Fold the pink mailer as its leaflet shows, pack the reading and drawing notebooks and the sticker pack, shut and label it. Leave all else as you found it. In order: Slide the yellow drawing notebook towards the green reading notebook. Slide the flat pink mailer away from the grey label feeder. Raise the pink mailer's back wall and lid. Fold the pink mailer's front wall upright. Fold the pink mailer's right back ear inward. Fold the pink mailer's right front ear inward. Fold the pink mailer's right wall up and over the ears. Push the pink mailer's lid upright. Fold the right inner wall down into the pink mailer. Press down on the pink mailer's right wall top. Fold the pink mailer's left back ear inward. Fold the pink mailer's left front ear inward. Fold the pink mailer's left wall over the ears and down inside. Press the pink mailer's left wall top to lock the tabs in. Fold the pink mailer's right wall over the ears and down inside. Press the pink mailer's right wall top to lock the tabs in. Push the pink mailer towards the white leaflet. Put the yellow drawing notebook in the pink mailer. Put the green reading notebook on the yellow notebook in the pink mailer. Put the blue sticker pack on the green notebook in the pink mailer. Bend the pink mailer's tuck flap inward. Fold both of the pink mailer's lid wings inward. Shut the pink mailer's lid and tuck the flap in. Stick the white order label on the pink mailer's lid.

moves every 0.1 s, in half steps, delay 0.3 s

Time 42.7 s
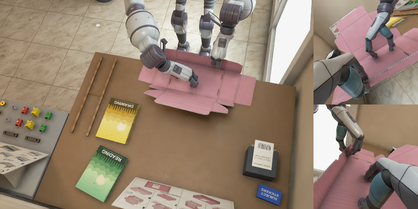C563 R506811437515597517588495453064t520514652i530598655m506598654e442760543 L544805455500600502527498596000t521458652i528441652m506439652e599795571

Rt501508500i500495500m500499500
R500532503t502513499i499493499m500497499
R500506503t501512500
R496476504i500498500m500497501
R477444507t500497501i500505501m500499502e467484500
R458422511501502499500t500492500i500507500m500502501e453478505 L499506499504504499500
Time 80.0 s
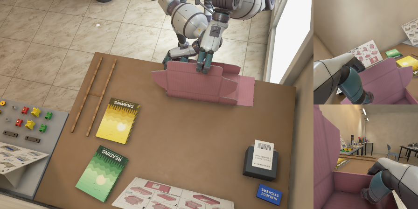C563 R489809446465584458408478532009t523541652i529571653m506572653e475779557 L522746418482597483519521596060t522482653i530402655m506401654e598769518

R501498499t500499500i500501500m500501500
R504496499501498499500i500502500m500502500
R506496497500498497500t500499500m500502500
R504496499t500499500i500501500
Rt500498500i499502500m500502500
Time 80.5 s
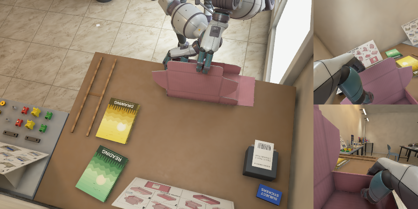C563 R490809446465584458408478532010t522541652i530571653m506571654e475779557 L522746418482597483519521596060t522482653i530402655m506401654e598770518

R500492500500496494500t500495500i499505500m500505500e483500499
R497480500499490482500t500491501i500510501m500510501e457500504
R493470501498486472500t499489501i500513501m500513501e443504512
R491466502499484469500t499488501i501514501m500513501e450508519
R491468502499484469500t499488500i500513500m500513500
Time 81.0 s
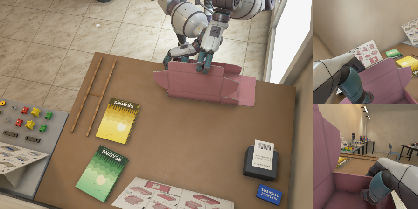C563 R491807445470585457406482529018t522537652i529575654m506576654e474779557 L522746418482597483519521596060t522482653i530402655m506401654e598770518

R494464500499484469500t500488500i500512500m500512500
R496464498499484469500t500492500i500508500
R496466498499484469500t500496500
R494466497500484467500
R494464497500486467500e484502509
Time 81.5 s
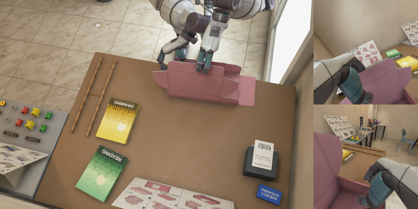C563 R490798446502588453402510515056t521520653i530595655m506596655e463781561 L522746418482597483519521596060t522482653i530402655m506401654e598770518

R499466496499486469500e477498505
R502466493499486469500e466492498
R510468491500486467500e459486491
R530472486499486466500e457480482
R535486485498488474500e461482484
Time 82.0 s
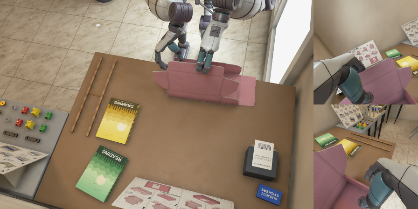C563 R491789445534583455408538501060t521518653i530598655m506599655e458782565 L522746418482597483519521596060t522482653i530402655m506401654e598769518

R522508491499494487500e469488493
R506522497e473494503
R499530501e477498507
R499530501e478498506
R501534501e478498506
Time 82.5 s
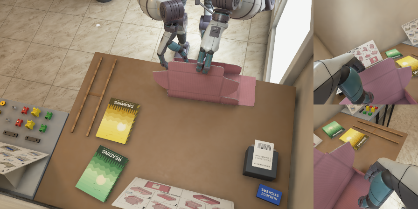C563 R498785442554573459418557493060t521518653i530598655m506599655e449778562 L522746418482597483519521596060t522482653i530402655m506401654e598770518

R504536499m498507502e484500506
R507532499m498511503
Ri500502500
Ri500503500m497517505
Ri500504500m497520506
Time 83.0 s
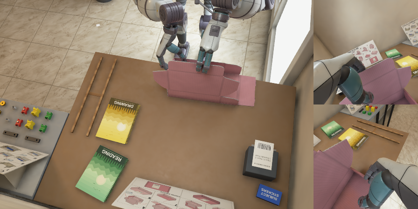C563 R496789442553574458417555493054t521518653i530596654m508588651e442776562 L522746418482597483519521596060t522482653i530402655m506401654e598769519

Rm496522507 Li500500499
Ri500505501m495524507
R510530499502500493500m495524506
Rm494527506
R507532499i500503500m493528505
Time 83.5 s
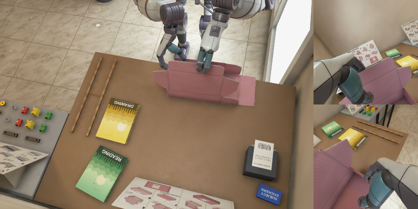C563 R497789442552575458416554493055t521518653i530597654m508588651e442775561 L522747418482597483519521596060t522482653i530402654m506401654e598770519

Rm493530505
R507522499502500493500t500505500i500497500m497508504e493502507 L499484493t500497500i500500501m500503500
R508498500502498496500t500508500i500492500m499501503e471484492 L498454489t500493500m500506500
R508480503501490499500t500511500i500488500m499498502e467478487 L503436494t500495500m500505500
R506472503498480504500t500505500i500494500m500496501e471478489 L518440516t500496500m500505500
R505476509497472511500t500504500i500495500m500495499e469476493 L538462547t500497500m500505500e534494507
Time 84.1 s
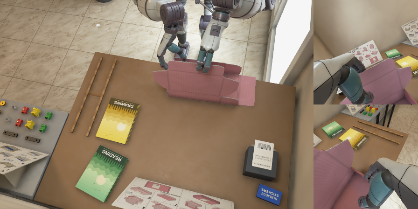C563 R497788442552575459416554492054t521520653i530598655m507590653e441775561 L522744418482597483519521596059t522481653i530401654m506403654e598769518

R506488513496468517500i500497499m500498499 L555488572t500497500m500505500
R506496513498468518500t501509499i500492499m500497499 L563514572503496503500t500497500m500503500
R507500510498468518500t500502500i500498500m500499500 L568538551505486506500i500503500m500501500
R504502507499468517500t500504499i500498500m500498500 L566552521508478509500t500491498i500508499m500502499
R504504507499468517500t500497500i500502500m500501500 L560560497511472512500t499499500i500502500m499500500
